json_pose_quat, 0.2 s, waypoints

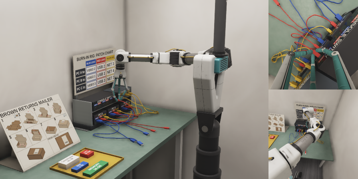R 719 -284 145, 3 4 -100, 99 12 3, 9, tips 0 -8 200, 14 8 202, -9 3 201. Base. Camera -510 1583 781, 50 -83 -25, -86 -51 0
{"arm": {"position": [0.719, -0.284, 0.145], "rotation": [0.004, -0.664, -0.747, -0.025], "gripper": 0.009, "thumb": [0.000, -0.008, 0.200], "index": [0.014, 0.008, 0.202], "middle": [-0.009, 0.003, 0.201]}, "base": [0.000, 0.000, 0.000]}

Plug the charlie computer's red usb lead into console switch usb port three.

{"arm": {"position": [0.731, -0.286, 0.147], "rotation": [-0.045, -0.661, -0.746, -0.068], "gripper": 0.007, "thumb": [0.000, 0.010, 0.193], "index": [-0.011, 0.002, 0.194], "middle": [0.009, -0.003, 0.194]}}
